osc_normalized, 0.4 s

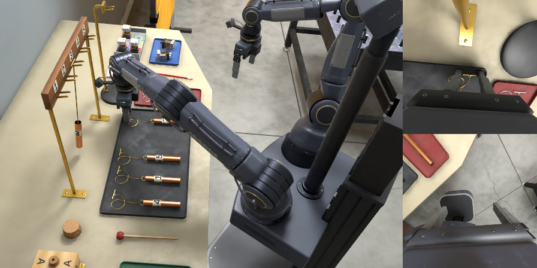R 391 -212 154, 0 0 -100, 0 -100 0, 110. L 647 148 17, 0 0 -100, 58 -82 0, 41. Camera -98 844 966, 36 -60 -72, -81 -58 8

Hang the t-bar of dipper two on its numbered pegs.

[0.000, 0.000, 0.000, 0.000, 0.000, 0.000, -1.00, -0.002, 0.001, 0.000, 0.005, -0.009, -0.001, 0.47]
